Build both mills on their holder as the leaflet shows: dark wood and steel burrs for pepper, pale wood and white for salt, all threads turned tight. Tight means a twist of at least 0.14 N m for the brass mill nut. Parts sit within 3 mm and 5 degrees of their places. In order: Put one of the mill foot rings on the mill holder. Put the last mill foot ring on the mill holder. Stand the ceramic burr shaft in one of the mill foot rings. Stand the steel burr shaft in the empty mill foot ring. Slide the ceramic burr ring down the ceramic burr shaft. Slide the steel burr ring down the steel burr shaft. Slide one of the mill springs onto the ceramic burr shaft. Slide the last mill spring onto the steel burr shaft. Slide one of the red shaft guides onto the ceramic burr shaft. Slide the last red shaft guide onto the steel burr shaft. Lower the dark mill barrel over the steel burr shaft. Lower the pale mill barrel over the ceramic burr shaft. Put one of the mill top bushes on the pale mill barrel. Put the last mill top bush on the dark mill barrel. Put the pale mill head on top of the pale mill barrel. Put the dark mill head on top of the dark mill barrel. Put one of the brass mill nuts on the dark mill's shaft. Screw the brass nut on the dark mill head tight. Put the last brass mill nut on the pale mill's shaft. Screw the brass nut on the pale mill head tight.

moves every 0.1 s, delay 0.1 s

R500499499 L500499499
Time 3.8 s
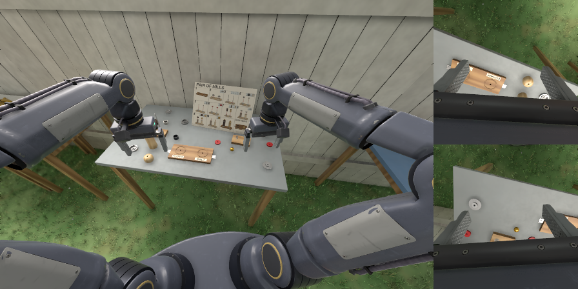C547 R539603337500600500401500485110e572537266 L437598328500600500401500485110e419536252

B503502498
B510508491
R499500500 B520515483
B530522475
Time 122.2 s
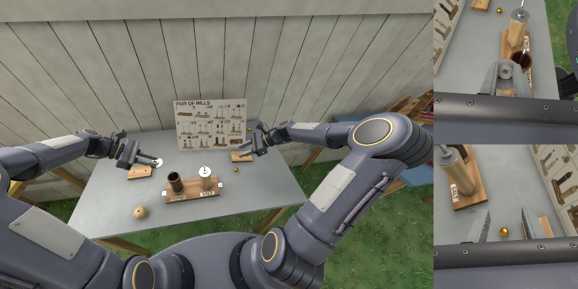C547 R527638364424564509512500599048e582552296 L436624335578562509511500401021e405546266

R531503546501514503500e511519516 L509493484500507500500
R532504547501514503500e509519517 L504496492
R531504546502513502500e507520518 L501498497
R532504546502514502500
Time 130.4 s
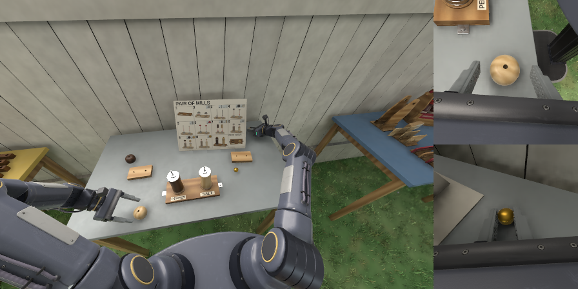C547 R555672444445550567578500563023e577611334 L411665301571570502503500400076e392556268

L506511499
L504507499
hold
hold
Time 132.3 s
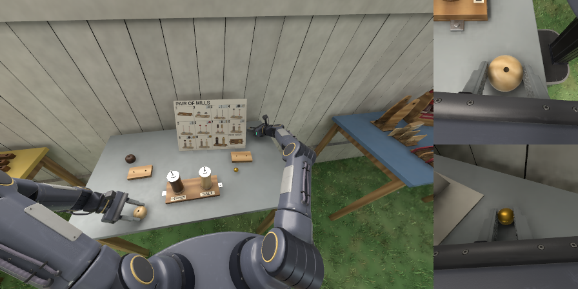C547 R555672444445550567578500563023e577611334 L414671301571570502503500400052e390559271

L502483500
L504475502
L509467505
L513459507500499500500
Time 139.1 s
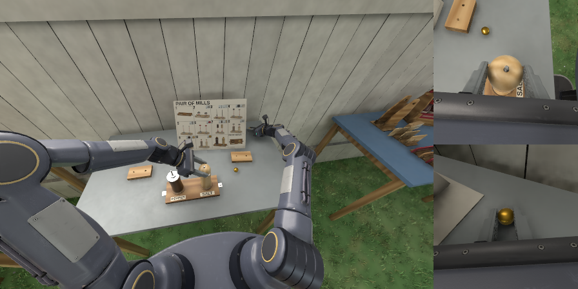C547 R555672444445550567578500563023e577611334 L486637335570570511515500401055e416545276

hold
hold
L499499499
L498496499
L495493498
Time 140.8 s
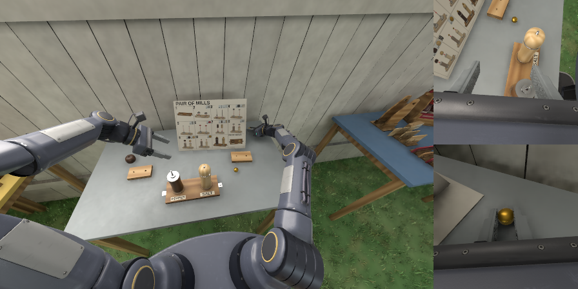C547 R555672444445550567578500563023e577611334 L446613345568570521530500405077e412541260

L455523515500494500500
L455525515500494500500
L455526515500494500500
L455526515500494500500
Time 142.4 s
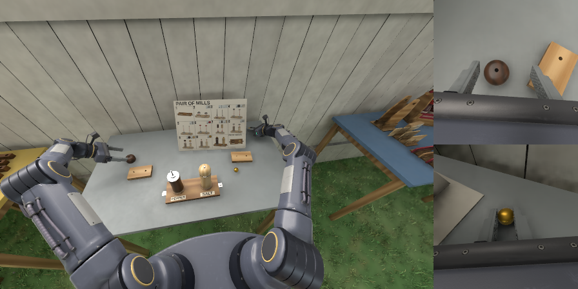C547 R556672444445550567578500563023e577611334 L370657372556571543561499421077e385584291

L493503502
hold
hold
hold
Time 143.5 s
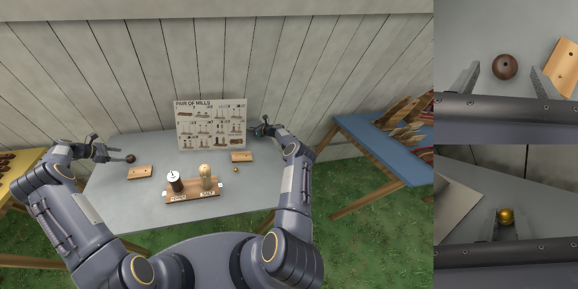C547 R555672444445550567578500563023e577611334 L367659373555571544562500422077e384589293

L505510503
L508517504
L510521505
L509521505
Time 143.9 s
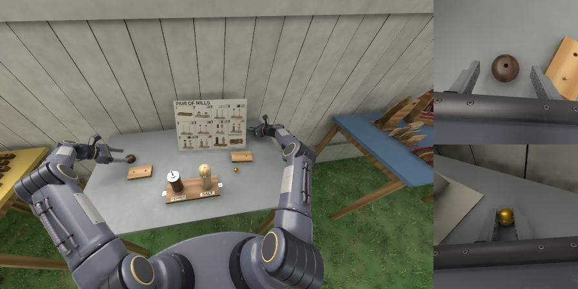C547 R555672444445550567578500563023e577611334 L368663375555571544562500422077e384591294

L507515504
L505510502
L503506501
L501503500
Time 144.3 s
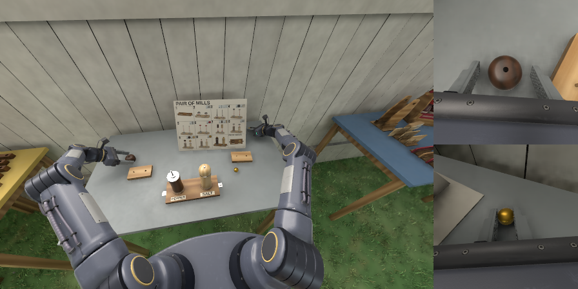C547 R555672444445550567578500563023e577610334 L372670377555571544562500422077e384595296

hold
hold
L501499499500499500460
L501499499500499500460
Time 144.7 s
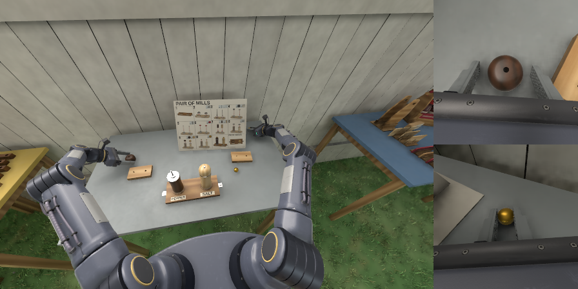C547 R555672444445550567578500563023e577610334 L372671377555571544563500422077e384596296

L501499499500500500460
L500499499
L500499499500500500460
L500499499500500500460
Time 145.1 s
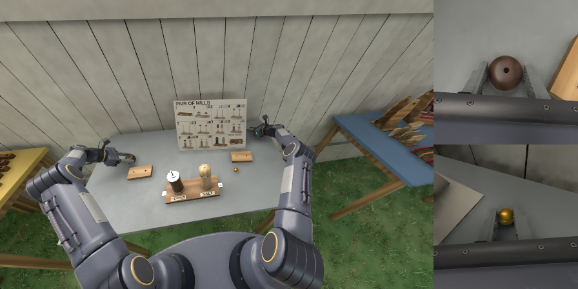C547 R555672444445550567578500563023e577611334 L372671377555571544563500422053e385595296

L500499499500500500490
L501499499501500500490
L501499499501500500490
hold
hold
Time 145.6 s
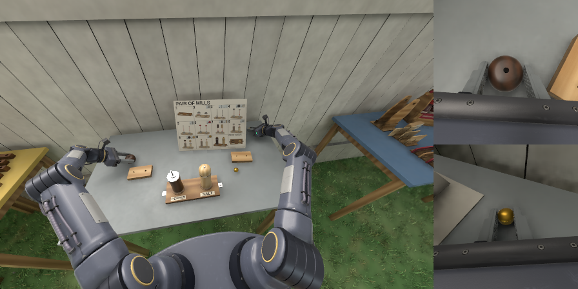C547 R555672444445550567578500563023e577611334 L372671377555571545563500422053e384595296

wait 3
L500496499
L501491499
L504484497500501500500
L508479494500503500500
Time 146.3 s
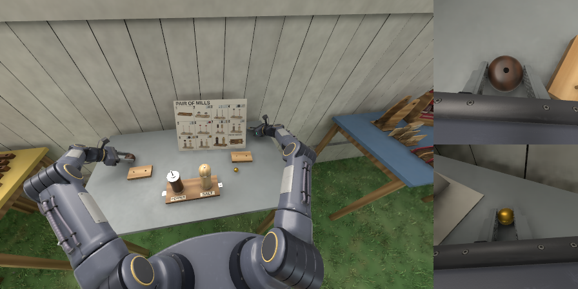C547 R555672444445550567578500563023e577611334 L372669377555571544563500422053e385594296

L516474487500507500500
L525472481500510500500
R500499499 L534471475499513500500
L539472472499516499500
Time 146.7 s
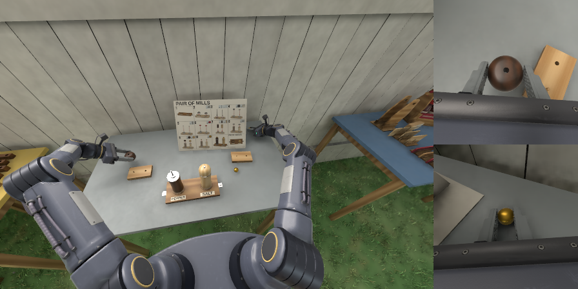C547 R555672444445550567578500563023e577611334 L381658371559571538554500416053e387583293

L540472470500517499500
L541472469500517500500
L540472469500516500500
L540471469500517500500
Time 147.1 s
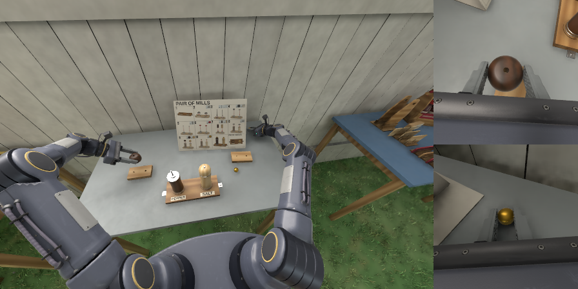C547 R555672444445550567578500563023e577611334 L398646358567571523532500405053e392568286

L540471469499517500500
L540472470499517500500
L540472469500517499500
L538473470500516499500
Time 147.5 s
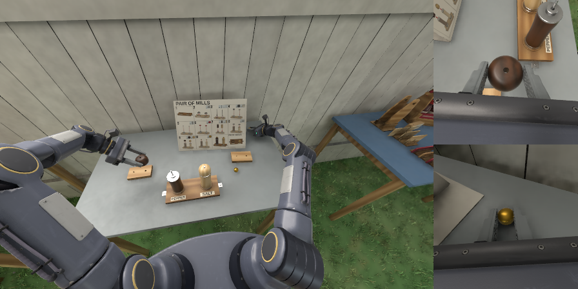C547 R555672444445550567578500563023e577611334 L415634345570571505507500400053e399556279

L535474472499515500500
L531477476499513500500
L522483482500510500500
L514489488500506499500
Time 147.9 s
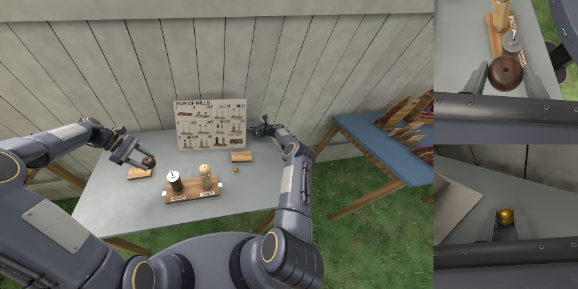C547 R555672444445550567578500563023e576611334 L429624334570571490487500401053e405548272

L507495494500503499500
L502498497
hold
hold
hold
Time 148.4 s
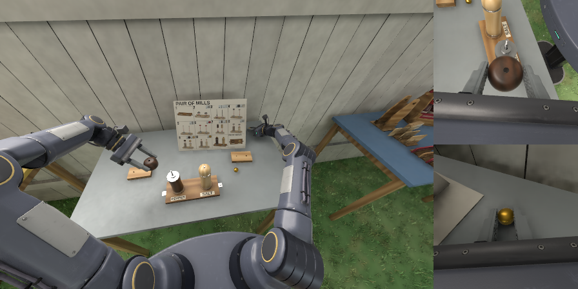C547 R555672444445550567578500563023e577611334 L432622332570570488483500402053e406547270

hold
L499500499
hold
L499500499
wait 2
L507499498
L515499496
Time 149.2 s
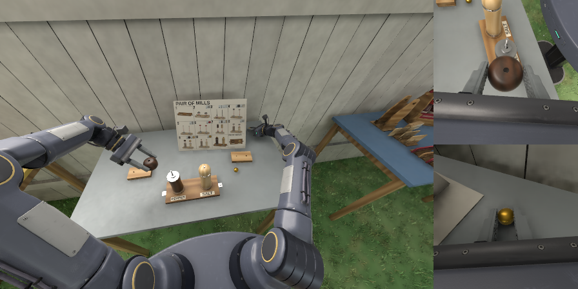C547 R555672444445550567578500563023e577611334 L432622332570571488483500401053e406547270

L524500494
L529500493
L531500493
L529501494
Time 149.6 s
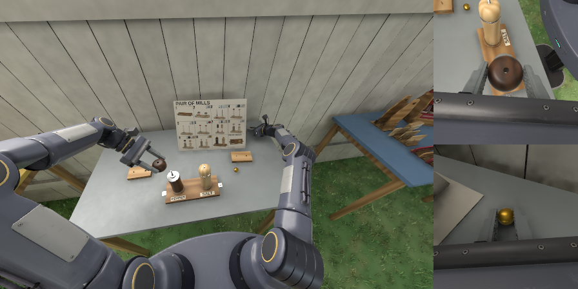C547 R555672444445550567578500563023e577611334 L443623330570571488483500401053e408545268

L521503496
L512504497
L506506497
L502509498
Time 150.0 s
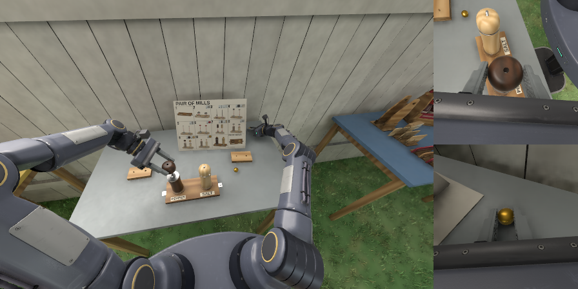C547 R555672444445550567578500563023e576611334 L451624329570571488483500402053e410544268

L500513499
L499517499
L499517499
L500514499
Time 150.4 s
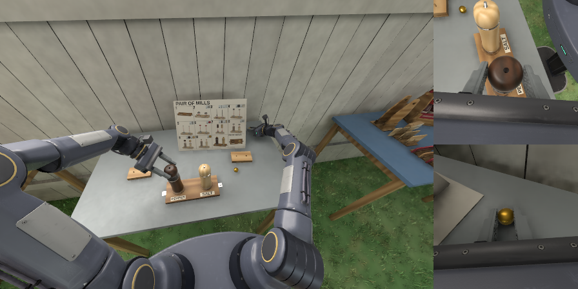C547 R555672444445550567578500563023e576611334 L451631329570570488483500402053e409545270

L500509499
L499505499
L499503499
L500503499
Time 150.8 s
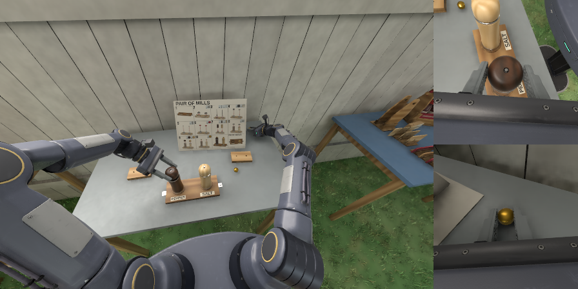C547 R555672444445550567578500563023e577611334 L451635329570570488483500402053e409547272

L500502499
L500501498
hold
hold
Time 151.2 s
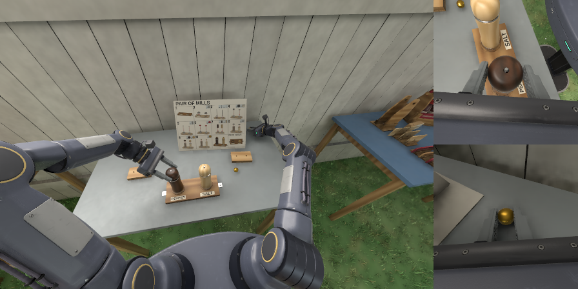C547 R555672444445550567578500563023e577611334 L451636329570570488483500402053e409547273

hold
R500496499 L499501499
R500491498 L499502499
R500483497 L500503499
R501476494501498500500 L500502499500500500514
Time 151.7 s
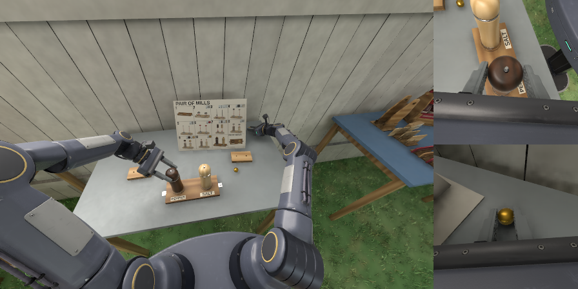C547 R555670444445550567578500563023e577609333 L451636329570570488483500402053e408547273

R503469487500496500500
R506463480500494500500
R509458474500491500500
R510457471500490500500
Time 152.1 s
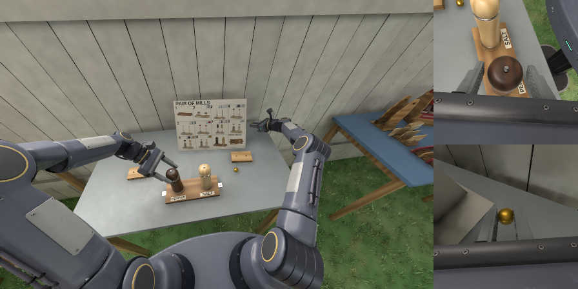C547 R557656438441550564573500568023e580598330 L451637329570570488483500402067e408547274

R511455468500489500500
R510457468500489500500
R510457468500489500500 L498497499
R509456468500489501500 L495493500
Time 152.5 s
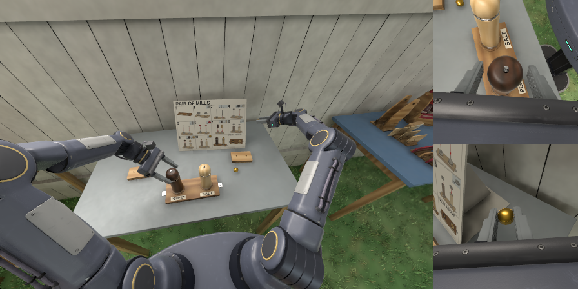C547 R562637425432550554562499579023e586584322 L451637329570570487483500402067e408547274

R508457468500489501500 L490487500
R505461467500489500500 L486483501
R496469465500489500500 L480485500
R485478463500489500500 L474491499
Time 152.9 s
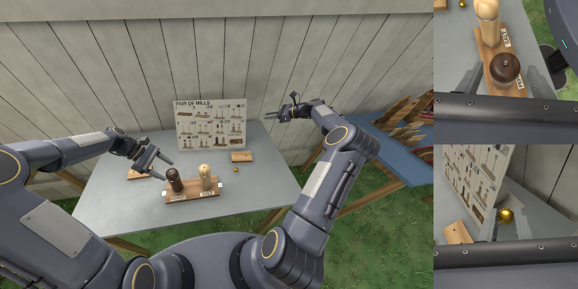C547 R565620411424550542549499587023e588573314 L446631330570571488483500401067e408546272

R474487461500488500500 L467502497
R466494458499488500500 L461513495e486509503
R463498458499489500500 L457521493
R461499457500489500500 L455525492
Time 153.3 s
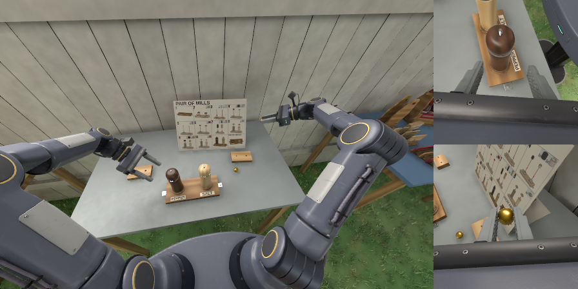C547 R553616394419550529533500594023e587563305 L431634328570570488483500401067e404548271

R462499457500489500500 L458524493
R462499457500489500500 L463521493
R462499458500489500500 L473515495
R463499458500489500500 L484509497
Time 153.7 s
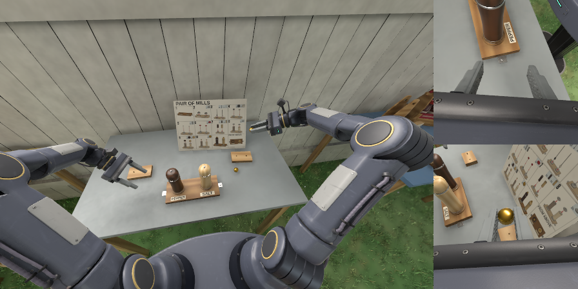C547 R537615376415550516518499598023e585554296 L414643326570570488483500401067e398554275

R464499458500489500500 L493504498
R463499458500489501500
R464500458499489500500
R464499458499489500500
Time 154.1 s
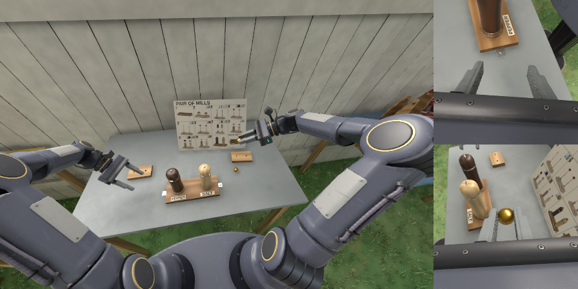C547 R520616358413550502502500600023e581548290 L411645325570570488483500402067e396556276

R463499457500489500500
R464499458500489500500
R465499459500489500500 L500499499
R463499459500489500500e497498498
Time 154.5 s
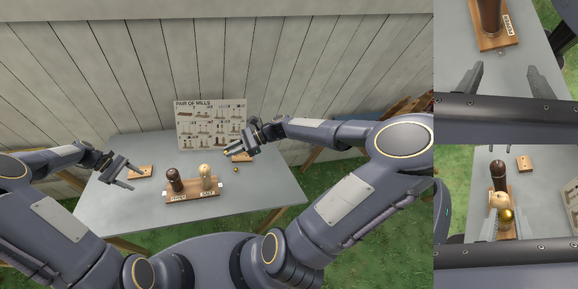C547 R504616340414550487486500599023e578545285 L411645325570570488483500402067e396556276

R463500464500489500500
R463502473500490501500
R459504485500489501500
R457506498500490500500
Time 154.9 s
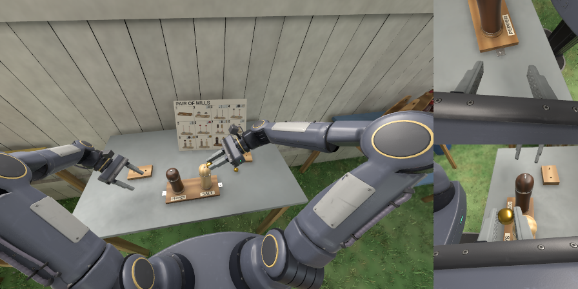C547 R487616326417550474470500595023e576545288 L411645326570570488483500402067e396556276

R455508508500490500500
R454510512500490500500
R458509513500491500500
R463508512501492500500
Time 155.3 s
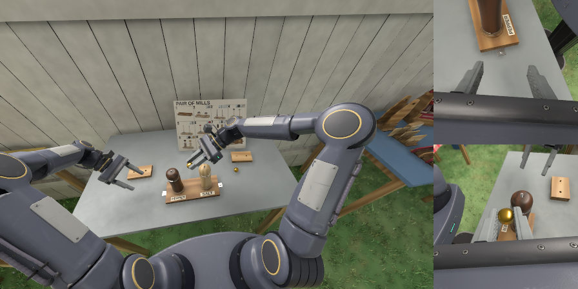C547 R467620330423550460454500589023e567552306 L411645325570570488483500402067e396556276

R474505509501495500500
R484503505500497501500
R493501502
hold
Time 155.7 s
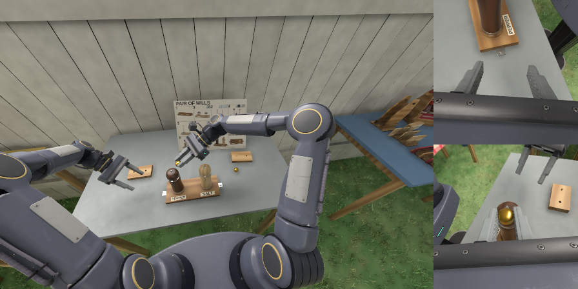C547 R457623333426550455448500585023e557559317 L411645325570570488483500402067e397556276

hold
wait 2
R502499500
R503499500 L502499500
hold
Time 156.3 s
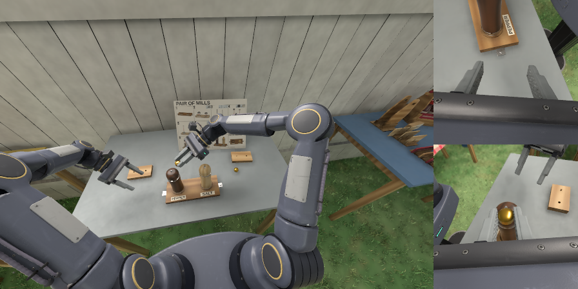C547 R457623334426550455448500585023e557559317 L411645325570570488483500402067e397556276

hold
hold
R496500496
R490500493
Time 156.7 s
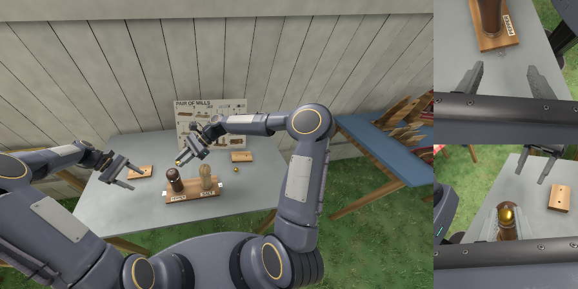C547 R457623334426550455448500585023e557559317 L412645326570570488483500402067e397556276

R485501489
R484502488
R488503491
R493504495
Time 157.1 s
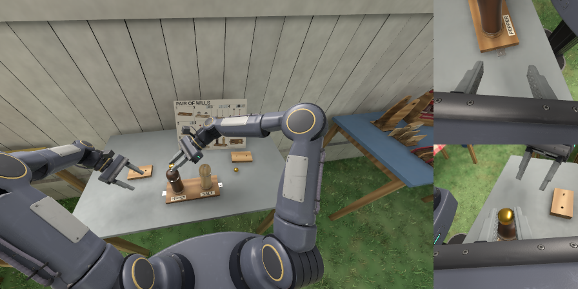C547 R450624330426550455448500585023e554560318 L412645326570570488483500402067e397556276

R497504497
R500503498
R501503499
R501503499
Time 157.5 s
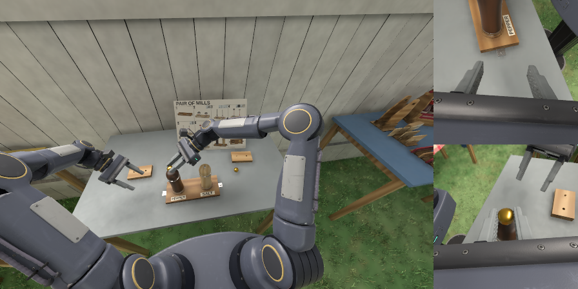C547 R449626329426550455448500585023e552560319 L412645326570570488483500402067e397556276

R501503499
R502502499
R502502499
R501502499
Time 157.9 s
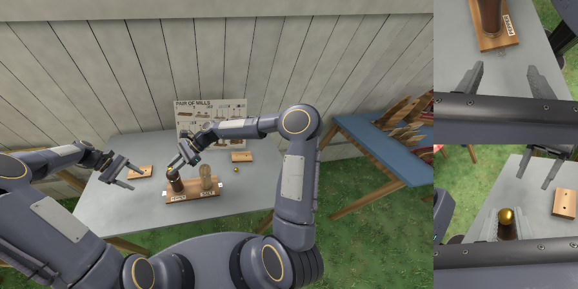C547 R449627329426550455448500585023e552561320 L412645326570570488483500402067e397556276

R501502499
hold
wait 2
R501500499500500500515
hold
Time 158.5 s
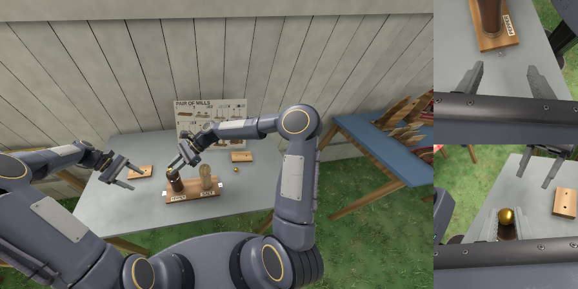C547 R449628329426550455448500585023e552561320 L412645326570570488483500402067e397556276

hold
hold
hold
hold
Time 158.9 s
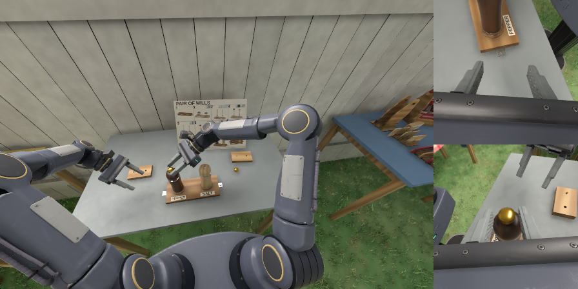C547 R449628329426550455448500585038e552562320 L412645326570570488483500402067e397556276

R500500499501500498500
R500500499503500495500
R500500499506500492500
R500499498508500488500
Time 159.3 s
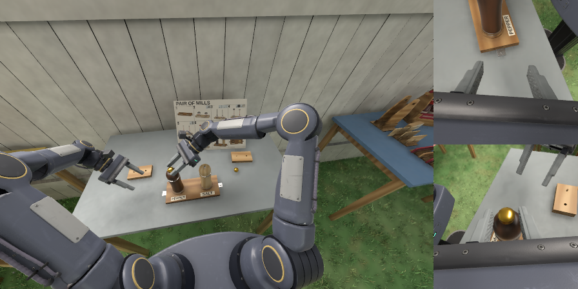C547 R449628329429555456448500585038e551560319 L412645326570570488483500402067e397556276

R500500498508500486500
R499500499509500486500
R500500499510500485500
R500500498509500485500
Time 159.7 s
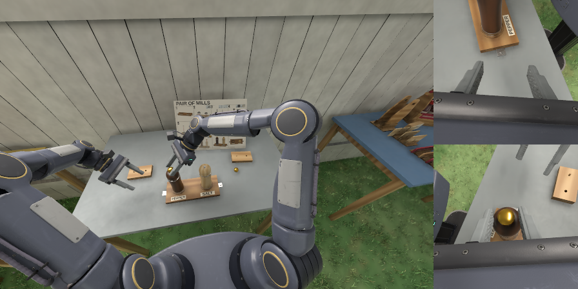C547 R448629329442573465448500585038e543553312 L412645326570570488483500402067e397556276

R500500498509500485500
R501500499509500485500
R501500499510500485500
R501501499509500486500
